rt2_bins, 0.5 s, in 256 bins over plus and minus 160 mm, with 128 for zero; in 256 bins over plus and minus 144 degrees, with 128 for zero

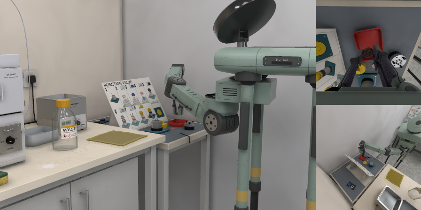R 620 -541 81, 0 1 -100, -98 21 0, 26. Base. Camera -141 1464 477, 40 -90 -16, -91 -40 0

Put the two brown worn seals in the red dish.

0 127 126 124 128 128 128 212 128 128 128
